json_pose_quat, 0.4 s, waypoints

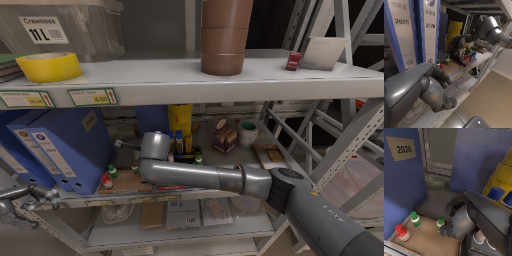R 517 240 1106, -6 50 -87, 99 11 0, 32, tips 16 22 123, 26 71 125, 6 71 124, -13 40 67. L 305 426 1105, -21 -67 -71, -95 31 0, 35, tips 17 -21 124, 26 -72 125, 6 -73 125, -13 -40 66. Base. Camera 137 4 1534, 81 4 -58, 5 -100 0
{"right": {"position": [0.517, 0.240, 1.106], "rotation": [0.194, -0.646, -0.718, -0.173], "gripper": 0.032, "thumb": [0.016, 0.022, 0.123], "index": [0.026, 0.071, 0.125], "middle": [0.006, 0.071, 0.124], "ring": [-0.013, 0.040, 0.067]}, "left": {"position": [0.305, 0.426, 1.105], "rotation": [0.308, 0.544, -0.747, 0.225], "gripper": 0.035, "thumb": [0.017, -0.021, 0.124], "index": [0.026, -0.072, 0.125], "middle": [0.006, -0.073, 0.125], "ring": [-0.013, -0.040, 0.066]}, "base": [0.000, 0.000, 0.000]}

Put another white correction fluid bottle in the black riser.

{"right": {"position": [0.526, 0.260, 1.077]}, "left": {"position": [0.305, 0.427, 1.105], "ring": [-0.013, -0.041, 0.066]}}
